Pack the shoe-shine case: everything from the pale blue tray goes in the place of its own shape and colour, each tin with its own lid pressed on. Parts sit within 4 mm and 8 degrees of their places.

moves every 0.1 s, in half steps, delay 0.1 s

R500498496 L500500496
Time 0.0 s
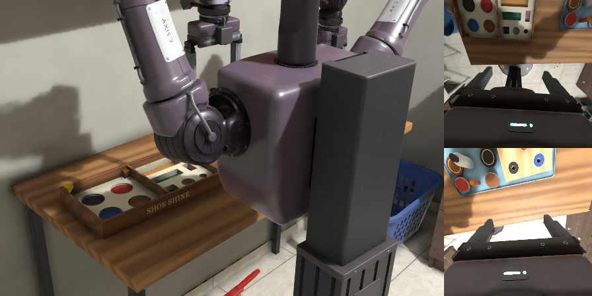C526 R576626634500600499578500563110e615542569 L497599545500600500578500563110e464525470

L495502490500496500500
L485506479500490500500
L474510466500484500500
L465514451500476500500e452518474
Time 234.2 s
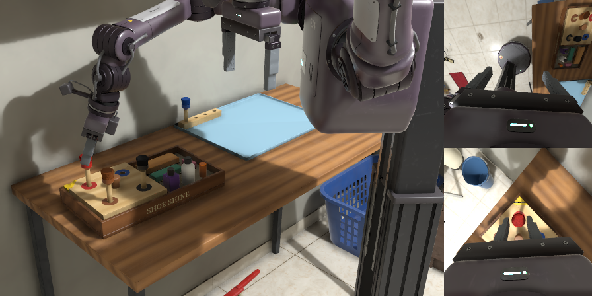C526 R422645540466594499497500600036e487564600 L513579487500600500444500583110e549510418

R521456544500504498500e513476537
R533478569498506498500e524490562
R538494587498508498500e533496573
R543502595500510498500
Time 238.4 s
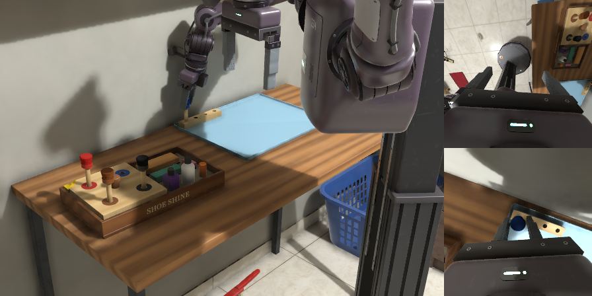C526 R473662658477597509535500594036e557566654 L513579487500600500444500583110e549510418

hold
hold
R502498498500500500495
hold
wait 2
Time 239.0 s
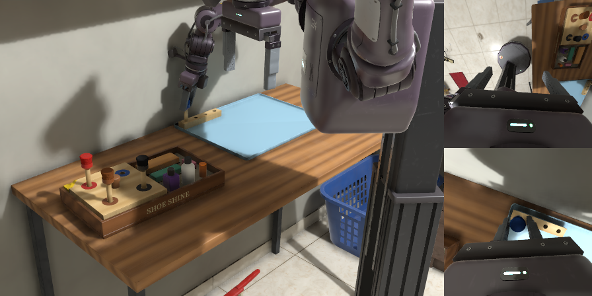C526 R473663658477597509535500594036e557566654 L513579487500600500444500583110e549510418

R502496498500500500495
hold
R502498498500500500495
hold
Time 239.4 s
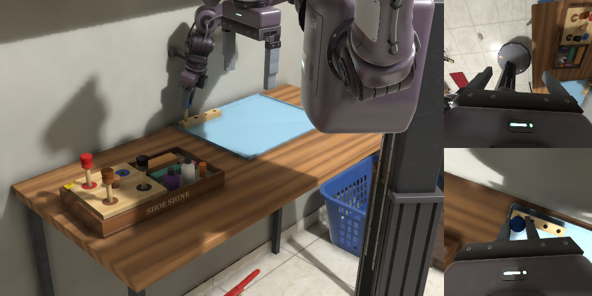C526 R473663658477597509535500594028e557566654 L513579487500600500444500583110e549510418

R502488498500500500495
R500470498
R499454492
R497442482
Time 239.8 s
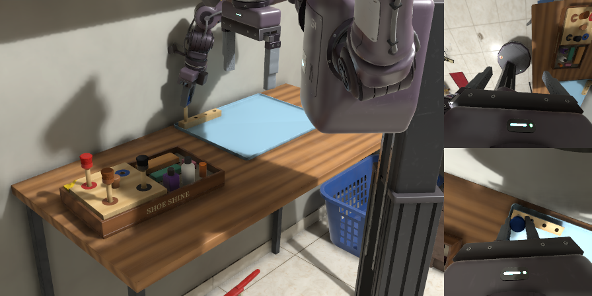C526 R472657657477597509535500594028e559566654 L513579487500600500444500583110e549510418

R491446461500498500500
R479466432500494500500
R472484412500492500500
R469490404500494500500
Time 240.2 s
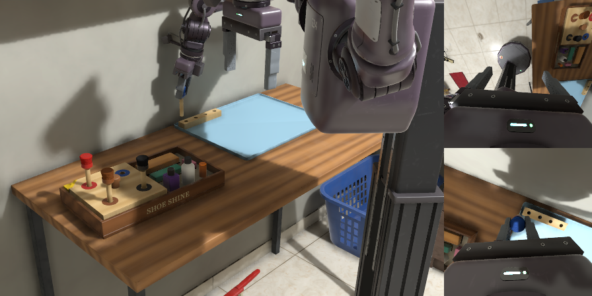C526 R468649644477597508532500595028e555566653 L513579487500600500444500583110e549510418

R469490404500494500500
R471488404500492500500e435492489 Le498498502
R471488404500492500500e433486487
R469484402500492500500e427490483
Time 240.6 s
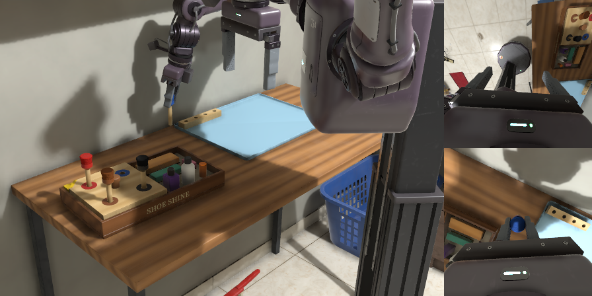C526 R461647623476597507527500596028e541565651 L513579487500600500444500583110e549510418

R471490402500492500500e422494476
R469490404500494500500
R471488404500494500500
R471488404500492500500
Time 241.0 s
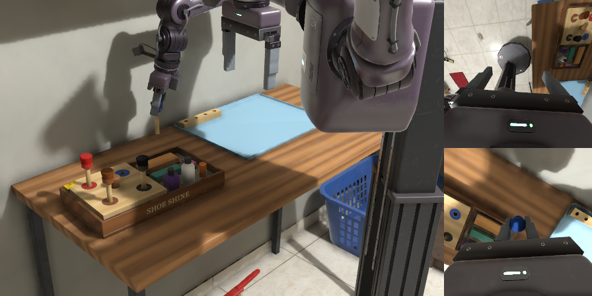C526 R454645601476597506522499598028e524563645 L513579487500600500444500583110e548510418

R469488404500492502500
R471488404500494502500e424490444
R471488404498492500500e426488439
R469488405498492500500e433490435
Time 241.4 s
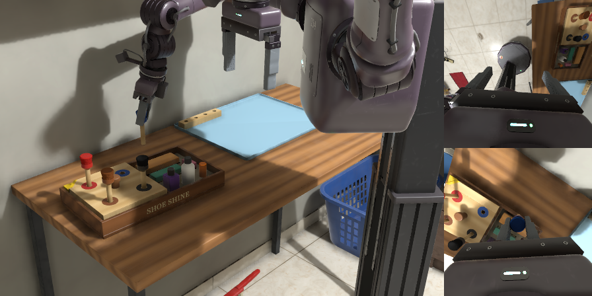C526 R447643579476597504516500599028e508562633 L513579487500600500444500583110e549510418

R471490406500494502500e437494431
R473490408500494502500e441478424
R476502422500494500500e451482428
R484522447500494500500
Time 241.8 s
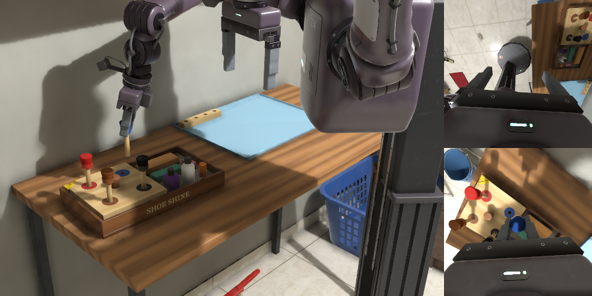C526 R440642560476597503511499599028e495558618 L513579487500600500444500583110e549510418

R492530471
R499522492
R502512500
hold
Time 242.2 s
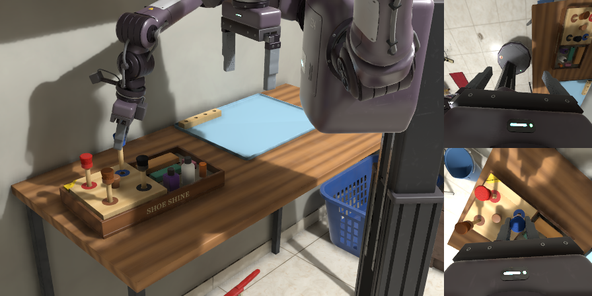C526 R439647556476597503510500600028e493560614 L513579487500600500444500583110e549510418

hold
hold
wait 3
R502500502
hold
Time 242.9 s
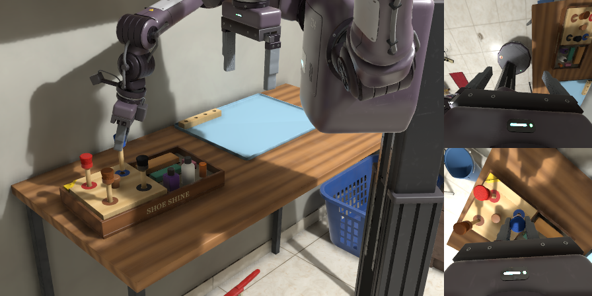C526 R439648556476597503510500600028e493561614 L513579487500600500444500583110e549510418

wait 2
R504502500
R504506500
R504506500
R502502500
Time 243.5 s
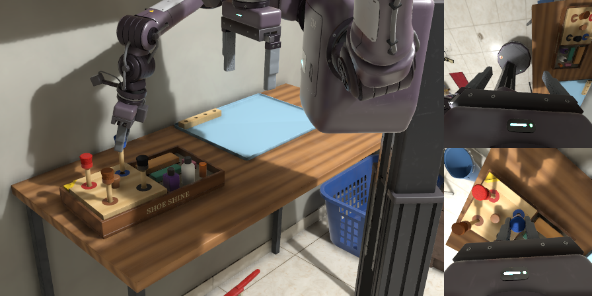C526 R439649556475597503510500600028e493562614 L513579487500600500444500583110e549510418

hold
hold
R504500500
R504504500
R502510500
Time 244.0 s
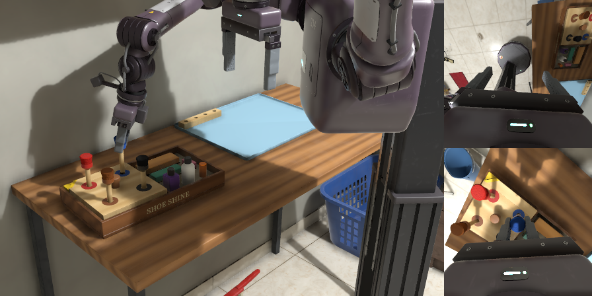C526 R439649556475597503510500600028e493562614 L513579487500600500444500583110e549510418

R502516500
R502520500
R502518500
R502508500
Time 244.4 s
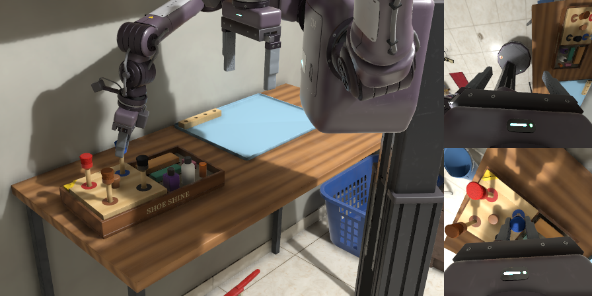C526 R439653556476597503510500600028e493563614 L513579487500600500444500583110e549510418

hold
R502500500
hold
R502500500500500500531
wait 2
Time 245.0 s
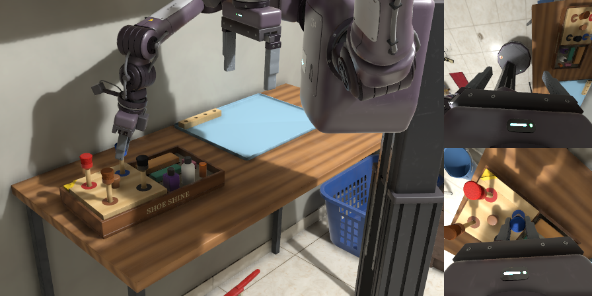C526 R439654556475597503510500600028e493564614 L513579487500600500444500583110e549510418

hold
hold
hold
R502496500
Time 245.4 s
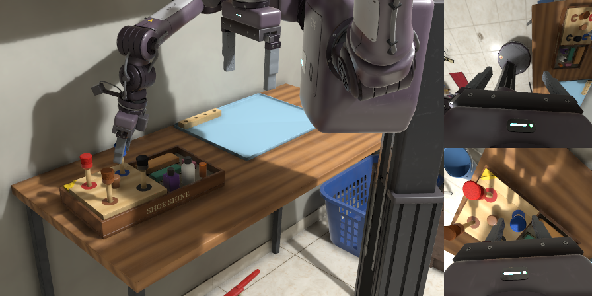C526 R439654556476597503510500600059e493564614 L513579487500600500444500583110e549510418

R502482500
R504464500
R506444506e504470504
R513436515
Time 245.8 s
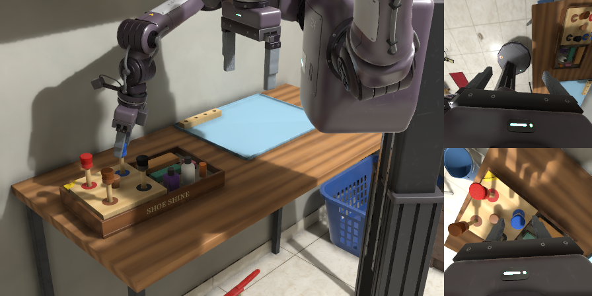C526 R439647556475597503510500600059e494560615 L513579487500600500444500583110e549510418

R531452538
R548474564
R554486580
R558488582
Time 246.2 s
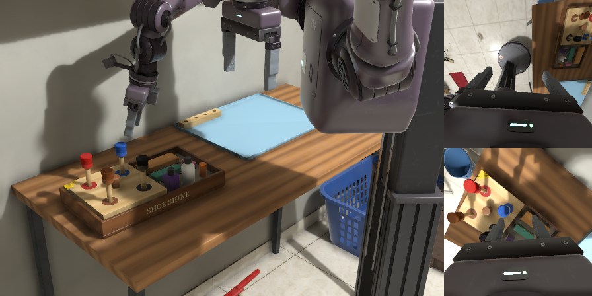C526 R448640569475597503510500600059e503558628 L513579487500600500444500583110e549510417

R560490583
R560490583
R558490580e586504558
R558490580e591506551
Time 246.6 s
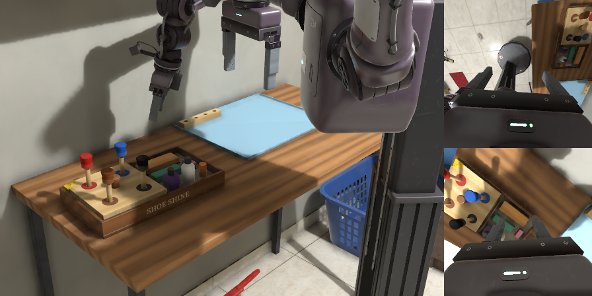C526 R461638588475597502510500600059e522559644 L513579487500600500444500583110e549510418

R558490578e595516545
R557490576e596518535
R547490566
R536492551
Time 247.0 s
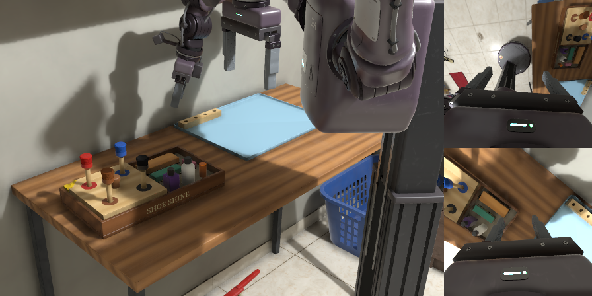C526 R472636603475597502510500600059e539562651 L513579487500600500444500583110e549510418

R524496530
R513496513
R506496504
R502498500
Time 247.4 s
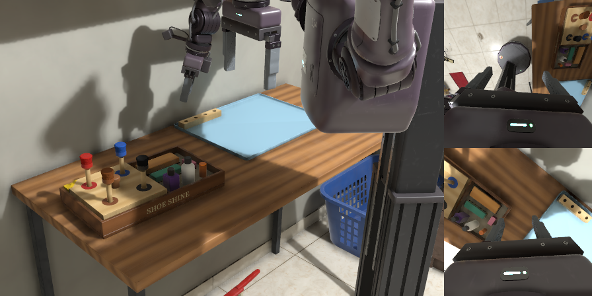C526 R476635610475597503509500600059e550565653 L513579487500600500444500583110e548510418

hold
hold
hold
hold
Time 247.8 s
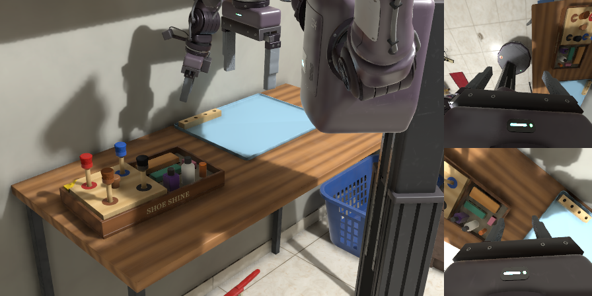C526 R476635610475597503510500600059e550565653 L513579487500600500444500583110e548510418

hold
R502498496
hold
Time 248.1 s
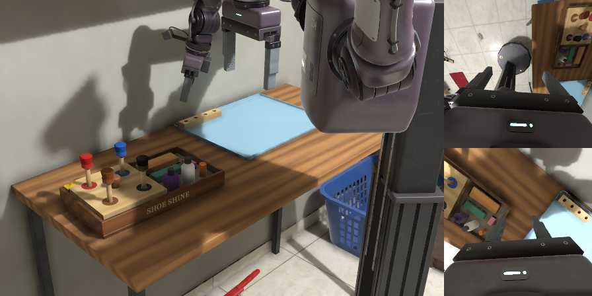C526 R476635610475597503510500600059e550565653 L513579487500600500444500583110e548510418

hold
hold
hold
hold
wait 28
done
